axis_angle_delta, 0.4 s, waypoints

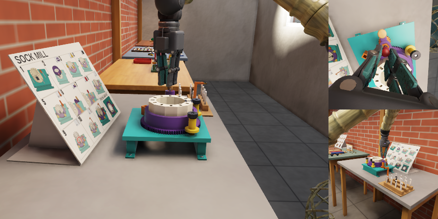R 674 -119 173, -1 1 -100, -88 47 1, 16. Base. Camera 658 751 346, 3 -95 -30, -100 -4 3

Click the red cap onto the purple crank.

position: -0.1 0.0 -0.9; rotation: -0.51 -0.21 0.83 0.5; gripper: 0.8
base: 0.0 0.0 0.0
